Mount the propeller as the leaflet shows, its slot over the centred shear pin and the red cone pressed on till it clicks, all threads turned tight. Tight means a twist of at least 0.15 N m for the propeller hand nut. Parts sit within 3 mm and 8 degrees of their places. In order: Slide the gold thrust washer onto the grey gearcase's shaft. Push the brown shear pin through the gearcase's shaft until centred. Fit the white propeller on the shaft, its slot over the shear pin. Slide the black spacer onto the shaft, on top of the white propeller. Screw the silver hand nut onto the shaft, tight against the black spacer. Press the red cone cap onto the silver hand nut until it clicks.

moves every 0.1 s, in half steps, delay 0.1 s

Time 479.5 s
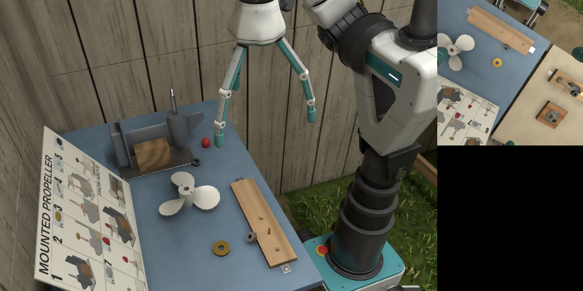C542 R512605381500600500532500405175t500404700i583548700m417548700e518534470

R504498499
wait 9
Rt500506500i495497500m505497500
Rt500512500i490494500m510494500
Rt500511500i490494500m510494500
Rt500511500i491495500m509495500
Rt500511500i490495500m510495500
Rt500511500i491495500m509495500
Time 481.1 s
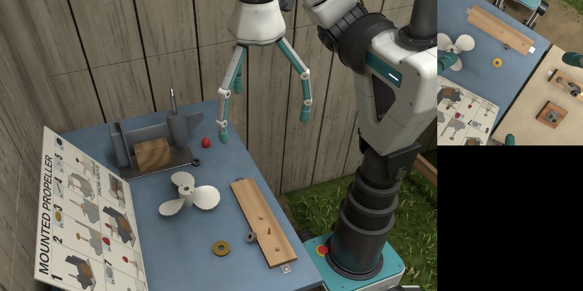C542 R512605381500600500532500405150t500419700i571541700m429541700e518534470

Rt500511500i491495500m509495500
Rt500511500i491494500m509494500
Rt500511500i491494500m509494500
Rt500511500i490494500m510494500
R506496497t500511500i490495500m510495500
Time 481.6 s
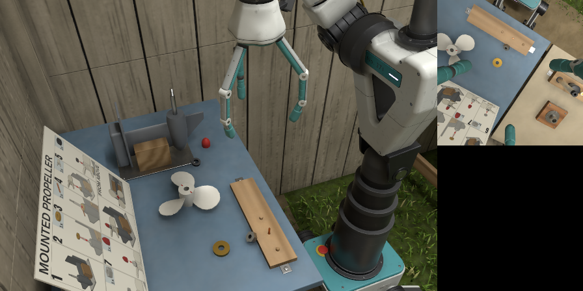C542 R512605381500600500532500405112t500438700i555531700m445531700e518534470

Rt500511500i490495500m510495500
Rt500512500i490494500m510494500
Rt500512500i490494500m510494500
Rt500512500i490494500m510494500
Rt500505500i491495500m509495500
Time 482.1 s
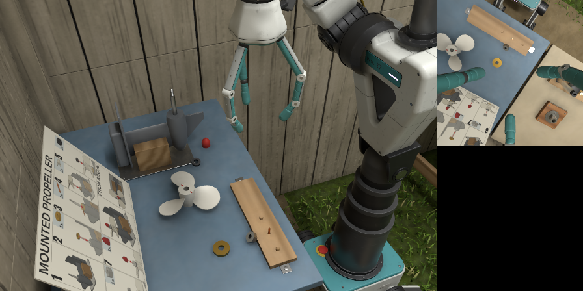C542 R512605381500600500532500405070t500460700i537521700m463521700e518533470

Rt500504500i495497500m505497500
Rt500507499i494496499m506496499
Rt500502500i499499500m501499500 B499503500
Rt500499500 B496511500
Ri501501500m499501500 B491523500
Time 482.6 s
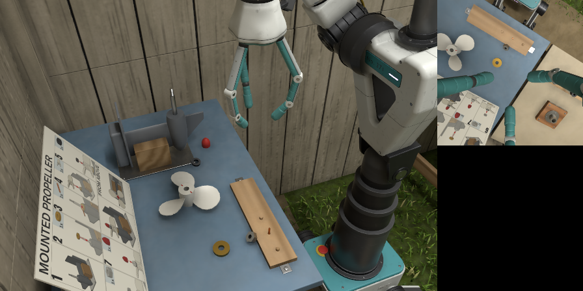C542 R512605381500600500532500405053t500468700i529516700m471516700e519533469

B485535500
B481546500
B479554500
B477558499
B475559499
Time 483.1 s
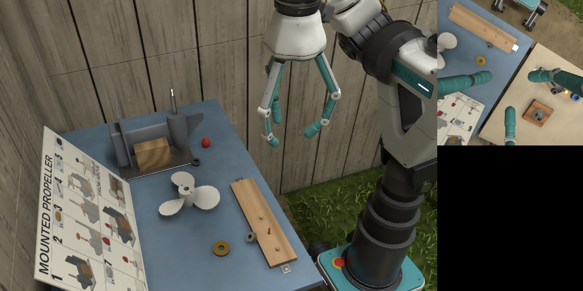C542 R526604365500600500532500405055t500466700i529517699m471517699e532533452

B475559500
B477556500
B479551500
B482543500
B486534500
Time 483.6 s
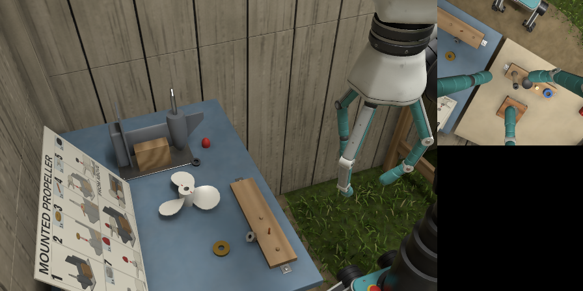C542 R548605339500600500532500405055t500466700i529517699m471517699e554533429

B491523500
B496511500
hold
hold
hold
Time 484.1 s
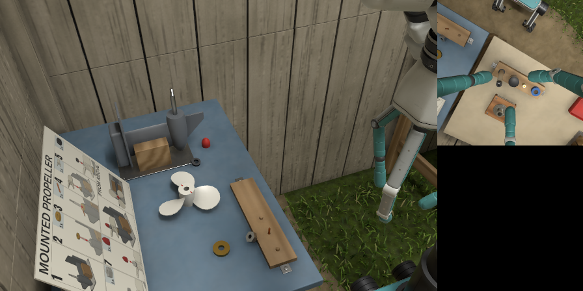C542 R555605330500600500532500405055t500466700i529517699m471517699e561534422

hold
hold
hold
hold
hold
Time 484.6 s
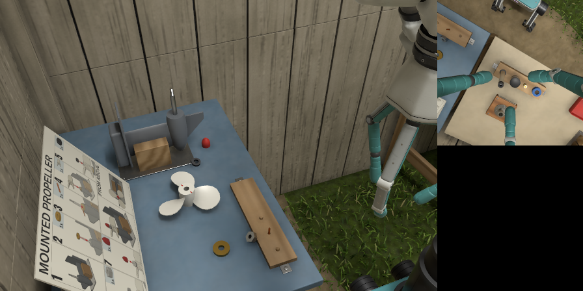C542 R555605332500600500532500405055t500466700i529517699m471517699e561533421

hold
hold
R493490507
R480484517
R455494537
R434514553
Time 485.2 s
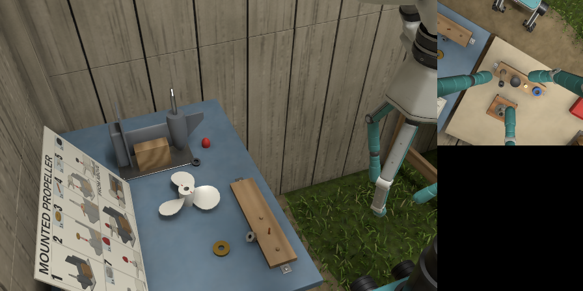C542 R553603333500600500532500405055t500466700i529517699m471517699e560534423

R420544565
R413566569
R415582568
R420590565
R424598560
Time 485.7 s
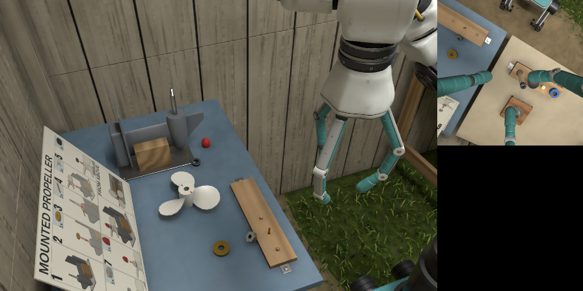C542 R536614346501600500532499405055t500466700i529517699m471517699e552542435

R429602559
R432606556e464550543
R433608555e467550540
R436612552e460564539
R437614550e452578540
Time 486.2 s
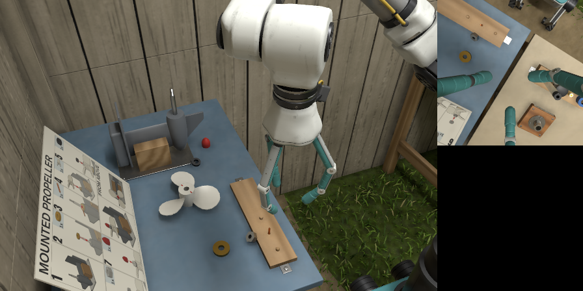C542 R522633357501600500532500405055t500466700i529517699m471517699e546550442

R438616549e455580540
R440616548e457584536
R444616546e460590539
R445618545
R445620545e465594530
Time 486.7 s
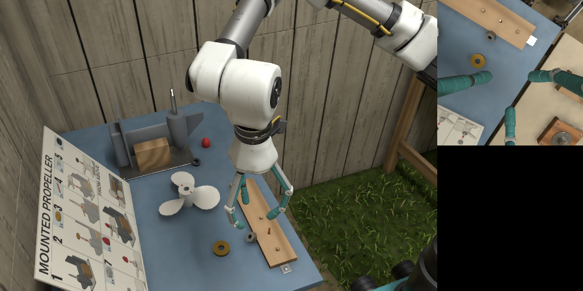C542 R508660368501600500532500405055t500466700i529517699m471517699e535569451

R445622545e469596529
R448620542e473588522
R448618542
R457602536
R467584532
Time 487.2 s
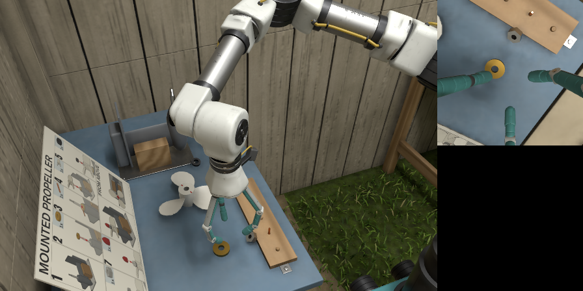C542 R496684376501600500532500405055t500466700i529517699m471517699e530585454

R479552519500500503500
hold
hold
R501498499
hold
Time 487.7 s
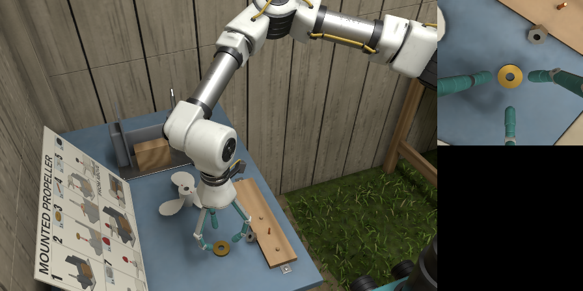C542 R492694380500600500532500405055t500466700i529517699m471517699e529589455

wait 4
R503496497
hold
hold
R503514500e496524504
R504534501e493538504
R504550501e492546503
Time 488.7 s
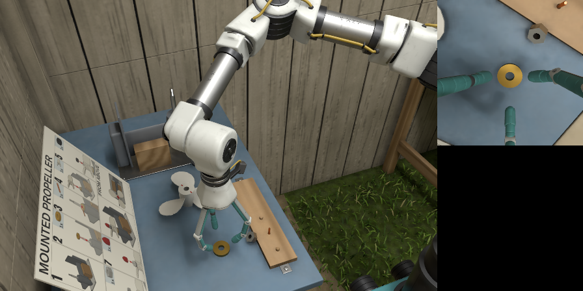C542 R492696380500600500532500405055t500466700i529517699m471517699e529591455

R501554501t500503500i498499500m502499500
R503544500500500500500t500505500i496498500m504498500
R504534499t500505500i496498500m504498500
R504520499t500505500i496498500m504498500
Rt500505500i496497500m504497500
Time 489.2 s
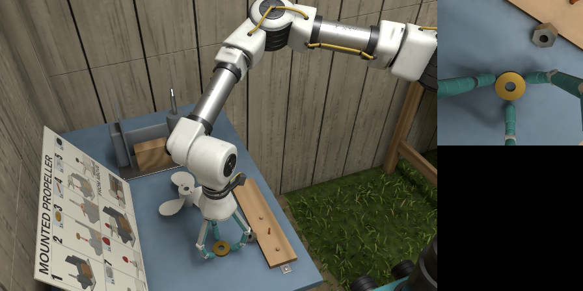C542 R493705380500600500532500405044t500472700i525515699m475515699e527597454

Rt500505500i496497500m504497500
Rt500505500i496498500m504498500
Rt500502500i498499500m502499500
Rt500507497i491495497m509495497
Rt500513496i484490495m516491495
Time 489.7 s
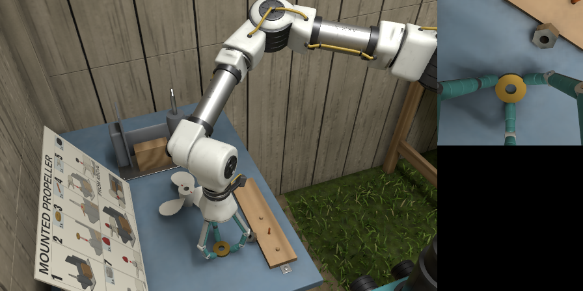C542 R493705380500600500532500405037t500476700i522513700m478513699e527597454

Rt500515495i480488493m520488493
R501498499
R501494499m518489494
R501478499
R500456503
